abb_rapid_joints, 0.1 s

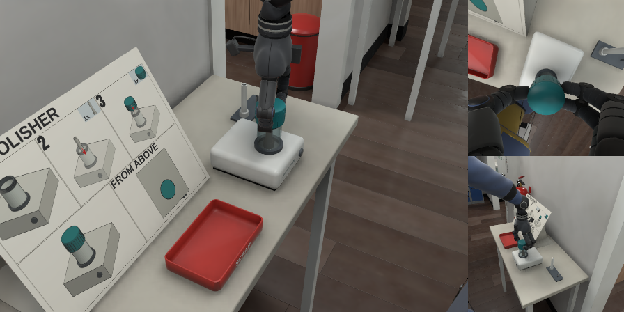R joints 152 2 -131 112 -33 46 -109, 609 108 993, 0 0 -100, 63 -77 0, 49, tips 0 -38 164, 15 34 160, -15 34 160. Torso joints 455. Camera -1 685 1566, 61 -48 -63, -62 -78 0
MoveAbsJ [152.0,2.4,-130.7,111.5,-33.3,45.6,-109.3], vmax, fine, tool0;
g_MoveTo 49.2;
Set_thumb [0.0,-37.7,163.9];
Set_index [15.2,34.4,160.2];
Set_middle [-15.2,33.6,160.3];
Set_torso [454.6];

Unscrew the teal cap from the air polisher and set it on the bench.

MoveAbsJ [154.2,0.7,-133.6,111.6,-28.1,46.6,-133.5], vmax, fine, tool0;
g_MoveTo 34.3;
Set_thumb [0.0,-30.0,161.3];
Set_index [15.2,28.0,158.4];
Set_middle [-15.2,28.2,158.1];
